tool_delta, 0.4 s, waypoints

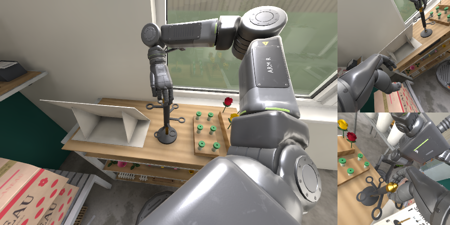R -11 303 363, 0 100 0, 25 0 -97, 28, tips 15 26 125, 24 70 125, 6 68 126, -10 40 66, -21 39 60. L -430 188 9, 0 100 0, -17 0 -99, 46, tips 15 -16 124, 24 -77 126, 6 -77 125, -10 -40 66, -22 -39 60. Base. Head -35 47. Camera 589, 0 73 69, 100 0 0

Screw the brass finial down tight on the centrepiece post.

R501499502500500566482t501515495i499491498m500493497r500501495l501500496 L500499500500500500499t500499501m500499501r500500500l500500500 B500500500
